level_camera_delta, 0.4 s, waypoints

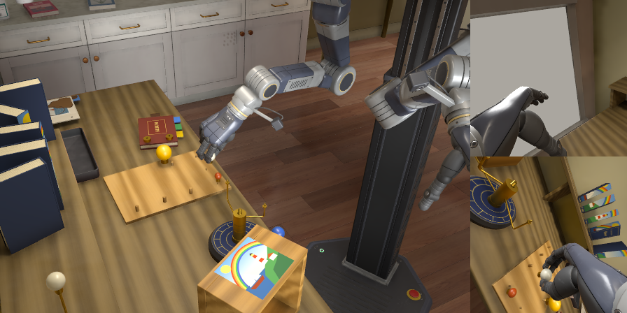R -57 715 1018, -31 91 27, -67 0 -74, 18, tips 15 31 124, 24 64 125, 6 64 125, -10 41 57, -22 41 51. L 318 458 497, -34 85 -40, -28 31 91, 96, tips 15 12 123, 21 -106 124, 4 -106 125, -13 -107 122, -28 -104 102. Base. Camera 847, 0 58 82, 100 -1 0

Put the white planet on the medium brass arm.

R536458409499494500485t500515495i499492498m501493497r500502499l500500500 L500500500 B500500500
